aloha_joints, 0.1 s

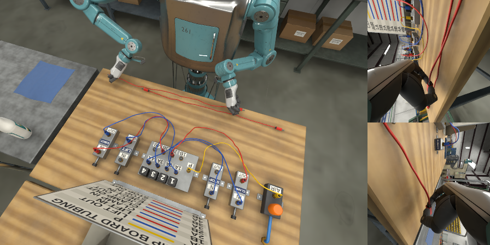R joints 70 70 -119 137 -3 -98 72, 326 -404 38, 3 -69 -72, 100 2 2, 3, tips 18 34 107, 19 58 107, 6 45 62. L joints -14 22 -32 136 -49 -97 14, 293 302 28, -3 71 -70, -100 -6 -2, 4, tips 19 -33 108, 18 -58 108, 6 -46 62. Torso joints 371. Base. Camera 788 177 806, -39 -14 -91, -33 94 0
[-0.240, 0.388, -0.555, 2.377, -0.848, -1.693, 0.247, 0.04, 0.019, -0.033, 0.108, 0.018, -0.058, 0.108, 0.006, -0.046, 0.062, 1.230, 1.227, -2.084, 2.389, -0.056, -1.718, 1.259, 0.03, 0.018, 0.034, 0.107, 0.019, 0.058, 0.107, 0.006, 0.045, 0.062, 0.371, 0.000, 0.000, 0.000]

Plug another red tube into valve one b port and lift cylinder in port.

[-0.116, 0.281, -0.502, 2.429, -0.778, -1.760, 0.197, 0.00, 0.019, -0.046, 0.101, 0.020, -0.048, 0.102, 0.006, -0.046, 0.061, 1.353, 1.253, -1.944, 2.436, 0.160, -1.656, 1.267, 0.00, 0.018, 0.045, 0.100, 0.020, 0.049, 0.102, 0.006, 0.046, 0.061, 0.371, 0.000, 0.000, 0.000]
